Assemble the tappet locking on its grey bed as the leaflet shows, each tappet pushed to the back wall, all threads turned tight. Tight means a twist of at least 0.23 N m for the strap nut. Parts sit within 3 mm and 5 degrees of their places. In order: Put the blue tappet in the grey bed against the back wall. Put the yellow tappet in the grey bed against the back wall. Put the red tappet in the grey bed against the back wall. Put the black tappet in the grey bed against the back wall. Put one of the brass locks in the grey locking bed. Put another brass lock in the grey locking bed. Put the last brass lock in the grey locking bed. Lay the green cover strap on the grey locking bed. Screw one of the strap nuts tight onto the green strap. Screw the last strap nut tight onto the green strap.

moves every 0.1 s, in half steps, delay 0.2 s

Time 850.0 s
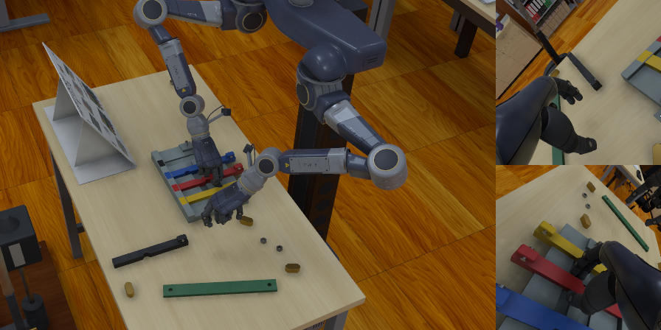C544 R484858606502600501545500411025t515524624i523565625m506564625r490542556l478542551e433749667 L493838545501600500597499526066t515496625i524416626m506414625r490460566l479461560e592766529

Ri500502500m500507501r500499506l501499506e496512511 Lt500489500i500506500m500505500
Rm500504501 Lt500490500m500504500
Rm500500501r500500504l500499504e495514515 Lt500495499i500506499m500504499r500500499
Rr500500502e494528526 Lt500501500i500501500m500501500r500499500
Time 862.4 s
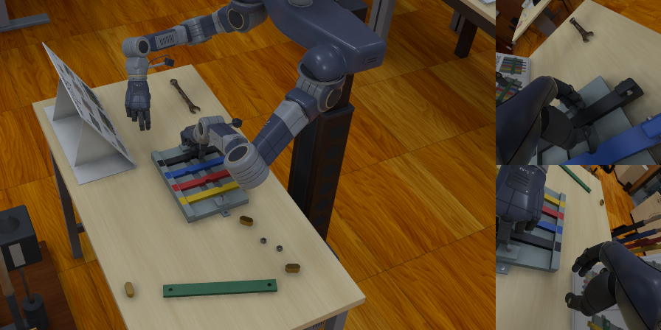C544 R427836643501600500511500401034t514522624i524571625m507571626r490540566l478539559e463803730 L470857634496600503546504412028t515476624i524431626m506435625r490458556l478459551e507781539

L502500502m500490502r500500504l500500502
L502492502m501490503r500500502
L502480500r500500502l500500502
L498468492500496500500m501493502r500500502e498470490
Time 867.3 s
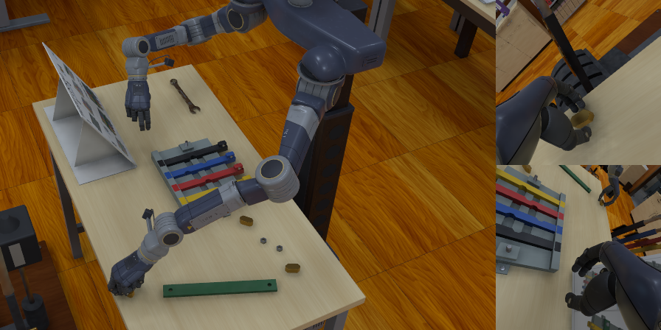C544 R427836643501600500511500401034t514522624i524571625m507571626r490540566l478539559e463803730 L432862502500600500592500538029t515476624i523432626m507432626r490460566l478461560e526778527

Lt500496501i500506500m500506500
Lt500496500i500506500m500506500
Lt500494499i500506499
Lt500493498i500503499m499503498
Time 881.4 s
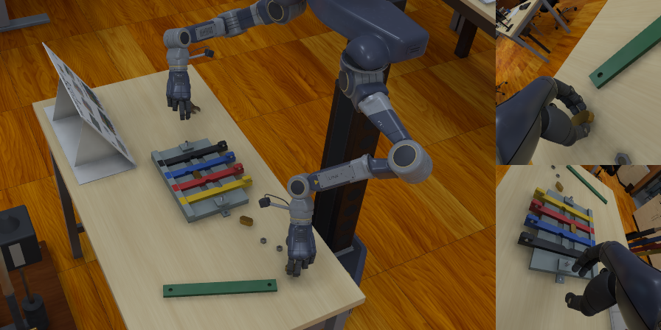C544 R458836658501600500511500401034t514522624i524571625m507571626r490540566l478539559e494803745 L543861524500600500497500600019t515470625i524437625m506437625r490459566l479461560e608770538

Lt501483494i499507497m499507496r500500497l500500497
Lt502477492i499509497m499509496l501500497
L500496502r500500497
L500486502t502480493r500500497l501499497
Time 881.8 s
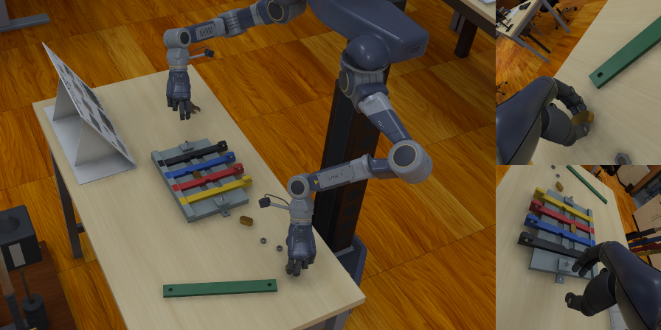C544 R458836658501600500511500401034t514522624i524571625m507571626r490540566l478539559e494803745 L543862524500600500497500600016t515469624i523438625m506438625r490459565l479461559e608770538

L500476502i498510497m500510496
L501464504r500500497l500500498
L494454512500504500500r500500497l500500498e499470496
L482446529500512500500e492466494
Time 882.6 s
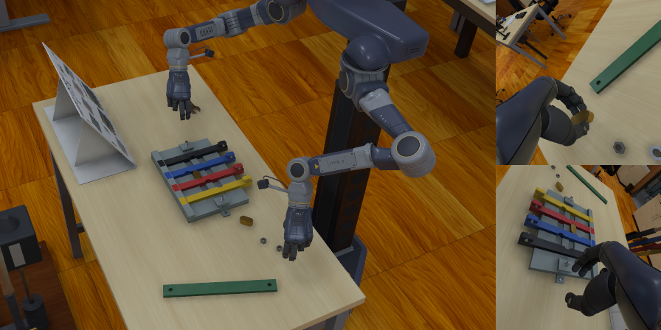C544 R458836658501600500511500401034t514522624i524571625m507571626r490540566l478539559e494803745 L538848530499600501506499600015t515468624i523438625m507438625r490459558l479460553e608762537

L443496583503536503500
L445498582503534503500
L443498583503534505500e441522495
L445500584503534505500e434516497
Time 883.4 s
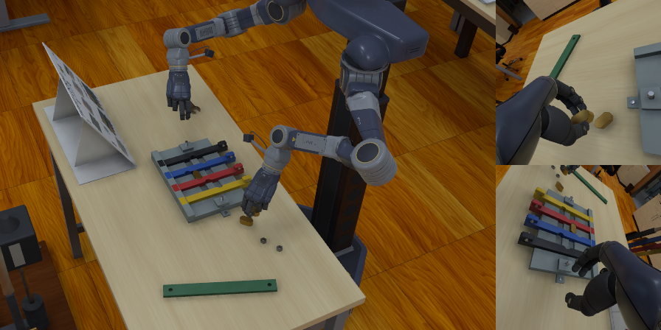C544 R458836659501600500511500401034t514522624i524571625m507571626r490540566l478539559e494803745 L512846566497600506555497583015t515468624i523438625m507438625r490458556l478459551e583768534

L445498582503536505500e432512515
L444500580501534506500e431514520
L448504577499532504500e428514526
L457512565499526504500e440514526
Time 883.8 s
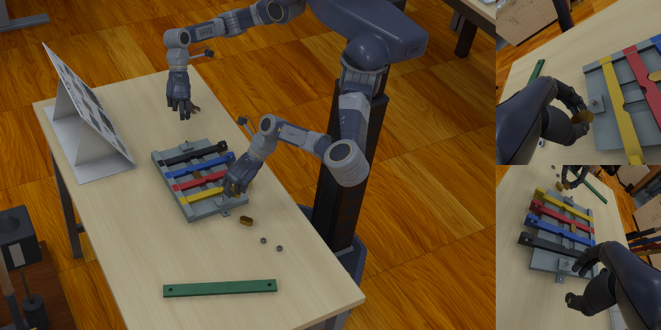C544 R457836659501600500511500401034t514522624i524571625m507571626r490540566l478539559e494803745 L499846584496599509576497565015t515468624i523438625m507438625r490458556l478459551e567771536

L466516549499520504500e456514522
L480520531500512502500
L493520516500506500500
L499512504500504502500
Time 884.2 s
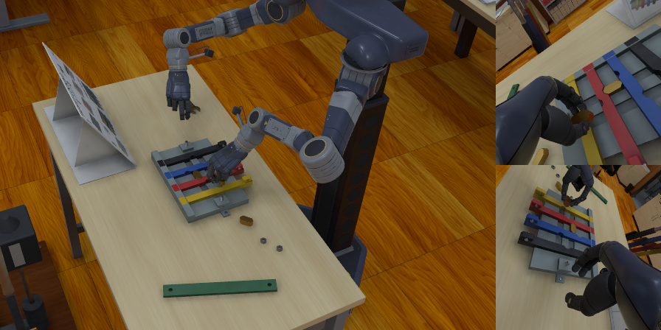C544 R457836659501600500511500401034t514522624i524571625m507571626r490540566l478539559e494803745 L489849598495599509588500548015t515468624i523438625m507438625r490458556l478459551e553774542

hold
hold
hold
L504500499
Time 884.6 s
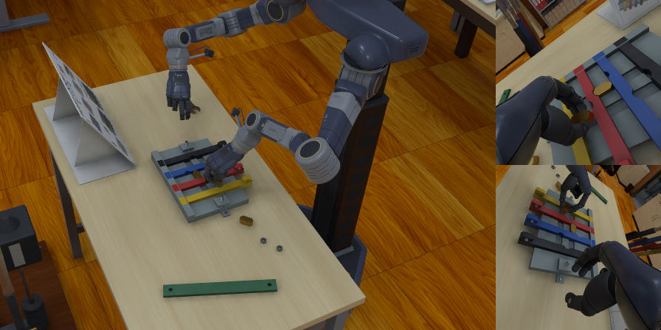C544 R457836659501600500511500401034t514522624i524571625m507571626r490540566l478539559e494803745 L487852601495599510589500545015t515468624i523438625m507438625r490458556l478459551e552777543

L504502499500498500500
L504504499
L502504500
L502504500
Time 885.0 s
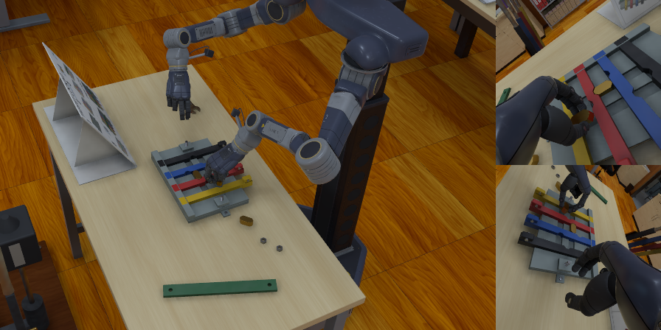C544 R457836659501600500511500401034t514522624i524571625m507571626r490540566l478539559e494803745 L487852600495599510589500546015t515468624i523438625m507438625r490458556l478459551e552777543

L502504502
L504502499
L503500497500500498500
L502502500495500497500
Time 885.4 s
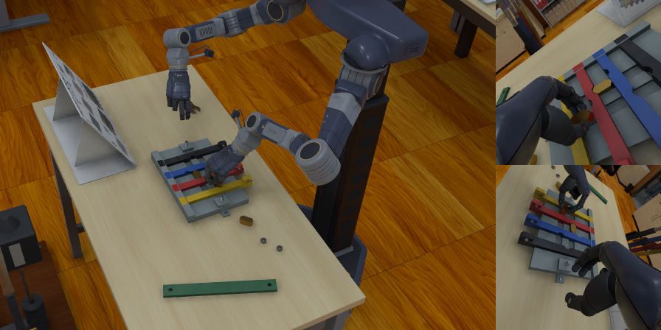C544 R457836659501600500511500401034t514522624i524571625m507571626r490540566l478539559e494803745 L487854600495599510589500546015t515468624i523438625m507438625r490458556l478459551e552778543

L500504502488500494500
L501506504486500493500
L499508504488500494500e469498517
L501508504493500497500e480498511
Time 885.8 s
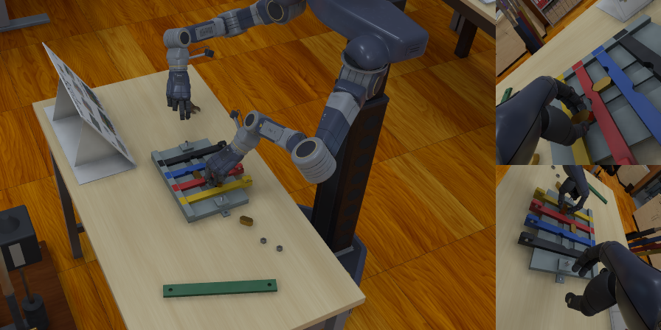C544 R457836659501600500511500401034t514522624i524571625m507571626r490540566l478539559e494803745 L488855600498600504589500546015t515468624i523438625m507438625r490458556l478459551e550778545

L502508500
L502508500
L502506502
L502504502
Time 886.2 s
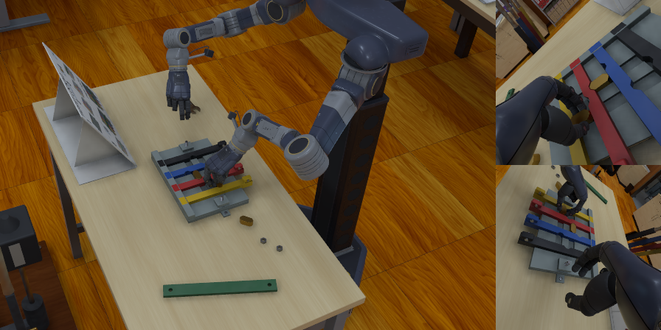C544 R457836659501600500511500401034t514522624i524571625m507571626r490540566l478539559e494803745 L487857600500600500589500546015t515468624i523438625m507438625r490458556l478459551e545778547

hold
Li499510496r500499499l500499500
hold
Lt502486496i499508498m499508497r500499500
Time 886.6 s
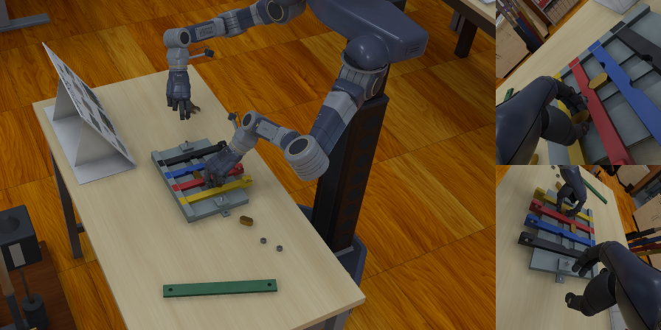C544 R457836659501600500511500401034t514522624i524571625m507571626r490540566l478539559e494803745 L487858601500600500589500546015t515468624i523438625m507438625r490458556l478459551e545779547

Lt501495499i499503500m500503499r500501500l500501500
Lt500501500i499499500m500499500
Lt500502500i500498500m500498500
Lt500503500i500496500m500497500
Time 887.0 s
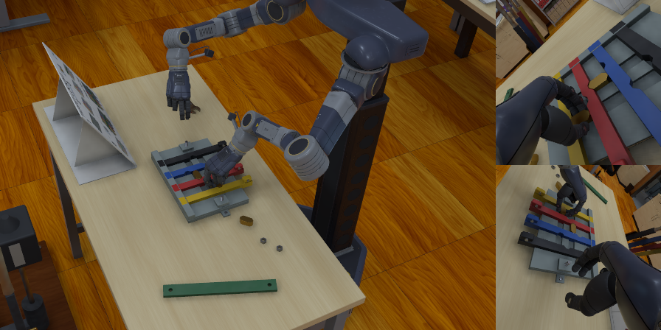C544 R457836659501600500511500401034t514522624i524571625m507571626r490540566l478539559e494803745 L487858601500600500589500546016t515469624i524438626m506438625r490458556l478458551e545779547

Lt500504500i500496500m500496500
Lt500508500i500492500m500494500r500501504l501501504
Lt500508500i500492500m500495500r500501503l501501503
Lt500507500r500501507l501501506
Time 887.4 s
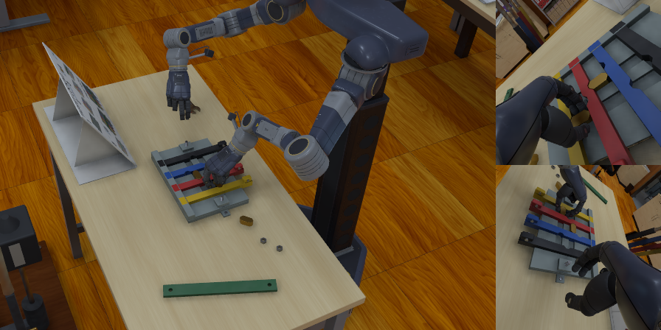C544 R457836659501600500511500401034t514522624i524571625m507571626r490540566l478539559e494803745 L487858601500600500589500546023t515472624i523434625m506434625r490458556l478459551e545779547

Lt500503500i500496500l500500503
L502498500t500499500r500500503l500500503
L502490500i501499500m500499500r500500502l500500502
L503478497500498500500t501496500i500501500m500501500r500500503l501501502
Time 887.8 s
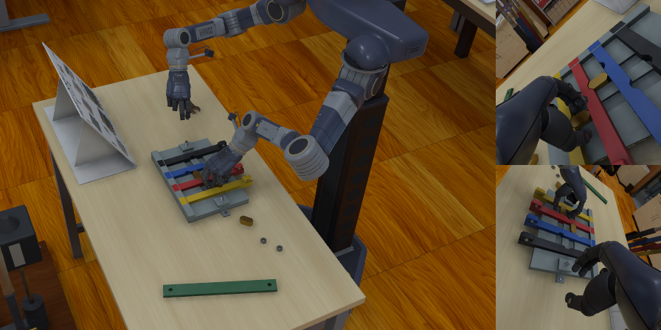C544 R457836659501600500511500401034t514522624i524571625m507571626r490540566l478539559e494803745 L487858601500600500589500546036t515479624i523427625m506430625r490460563l478460557e545779547

L508464492500494500500t501491499i500505500m500504499r500500501l501500500
L514456482500490500500t500500501i500503500m500499500r500500502l500500501e510476488
L524460468500480500500t500502500m500498500r500500501l500500501e518476482
L531468454500472500500e529486481
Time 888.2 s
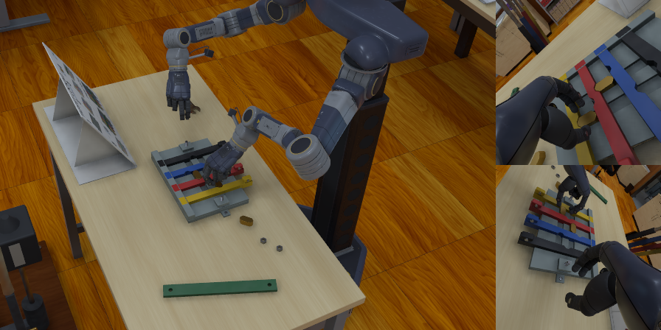C544 R457836659501600500511500401034t514522624i524571625m507571626r490540566l478539559e494803745 L488852599500600500587500549028t516473624i524429625m506432625r490460565l479461558e546777546

L535480447500466500500e535498482
L539492444500464500500t500501500e537504483
L539498444500464500500e537502483
L539500444500464500500
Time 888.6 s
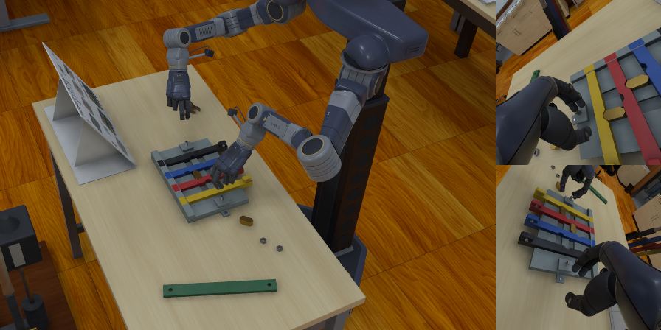C544 R457836659501600500511500401034t514522624i524571625m507571626r490540566l478539559e494803745 L495846589500600500574500567033t515477624i524429625m507429625r490460566l479461559e552774542

L539500444498466500500
L539502444498466498500
L535504447500466498500e535502490
L531508454500470500500e529502493
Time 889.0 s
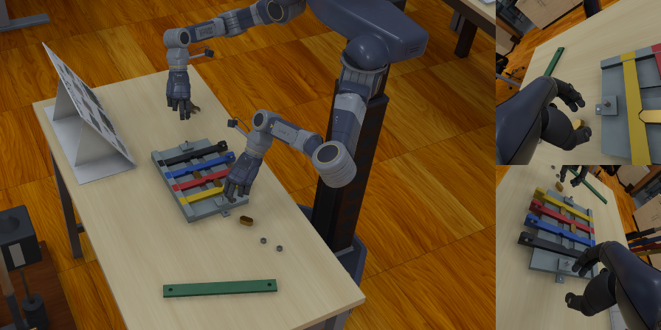C544 R457836659501600500511500401034t514522624i524571625m507571626r490540566l478539559e494803745 L503846576500600500554500584033t515477624i524429625m507429625r490460566l479461559e562775539

L523514466500480500500
L516518480500488500500
L508512492498494500500
hold
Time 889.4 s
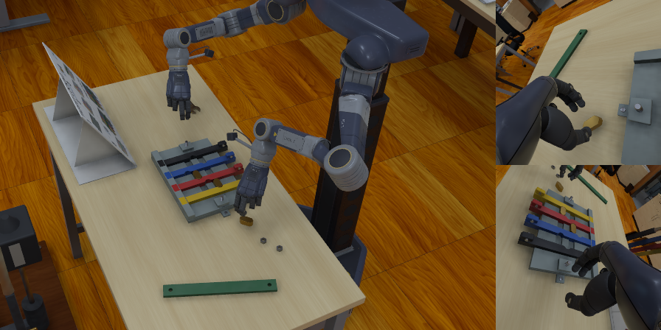C544 R457836659501600500511500401034t514522624i524571625m507571626r490540566l478539559e494803745 L509849567500600500536500593033t515477624i524429625m507429625r490460566l479461559e569776537

hold
hold
L502512500
L502526498
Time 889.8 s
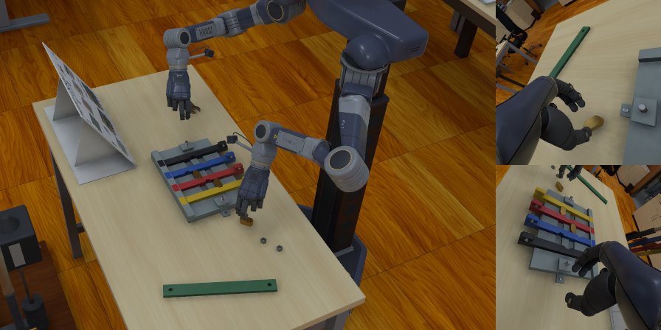C544 R457836659501600500511500401034t514522624i524571625m507571626r490540566l478539559e494803745 L509850567500600500535500594033t515477624i524429625m507429625r490460566l479461559e570777537

L502538500
L502544500502498500500e494518508
L502538500
L502526502500500500500
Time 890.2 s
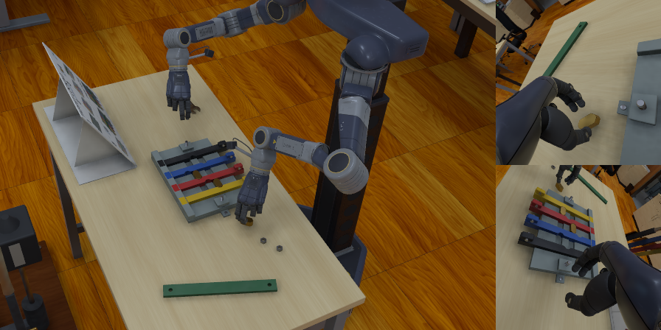C544 R457836659501600500511500401034t514522624i524571625m507571626r490540566l478539559e494803745 L510856567500600500534500594033t515477624i524429625m507429625r490460566l479461559e570780538

L502512502
hold
hold
Lt500496500i500504500m500504500
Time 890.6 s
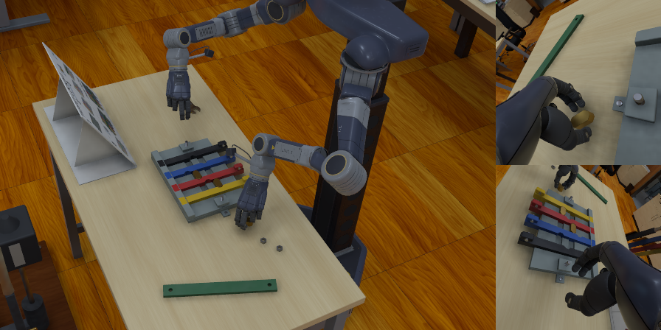C544 R457836659501600500511500401034t514522624i524571625m507571626r490540566l478539559e494803745 L510861566500600500534500594033t515477624i524429625m507429625r490460566l479461559e569783539

Li500505500m500505500
Lt500496500i500505500
Lt500496500i500505500m500505500
Lt500496500i500505500m500505500
Lt500496500i500505500m500505500
Lt500496500i500505500m500505500
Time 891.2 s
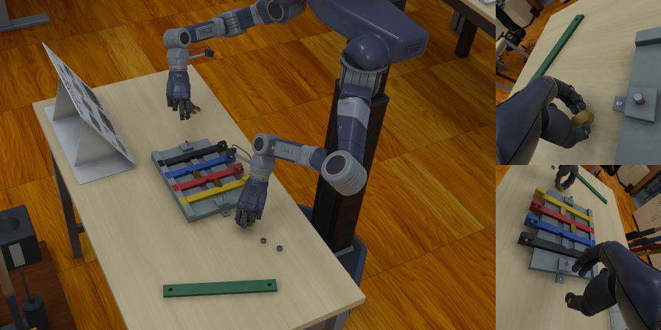C544 R457836659501600500511500401034t514522624i524571625m507571626r490540566l478539559e494803745 L510861566500600500534500594023t515472624i524435625m506434625r490460566l479461559e569783539

Lt500498499i499502499m500501499
Lt501489497i499505498m499504498r500500498l500500498
Lt502481494i498508497m499507496r500500497
Lt502479493i498510497m499509496l501500497
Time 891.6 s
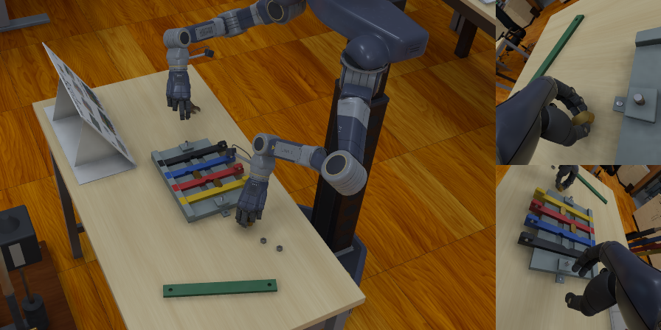C544 R457836659501600500511500401034t514522624i524571625m507571626r490540566l478539559e494803745 L510861566500600500534500594017t515471625i524439626m507438626r490460566l479461559e569783539

L502488502i498511496m500510496r500500497
L500476502r500500497l501499498
L498464502500502500500r500500497l501500498
L496456509500504500500r500500497l500500498e494478493
